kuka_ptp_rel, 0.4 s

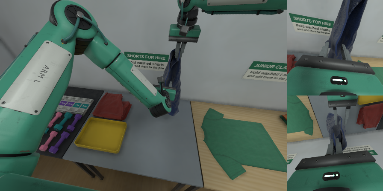R joints 129 15 -121 76 -55 77 49, 675 -69 1408, 15 0 -99, -1 100 0, 6. L joints 114 1 -136 110 -164 81 139, 664 -30 1251, 98 -11 -14, -11 -99 0, 42. Torso joints 846. Base. Head 9 43. Camera 139 12 1642, 72 11 -69, 15 -99 0

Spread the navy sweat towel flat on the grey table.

R: GRIP(5.8)
L: PTP_REL {A1 0.02, A2 0.07, A3 0.00, A4 0.00, A5 0.00, A6 -0.10, A7 -0.06}
L: GRIP(25.4)
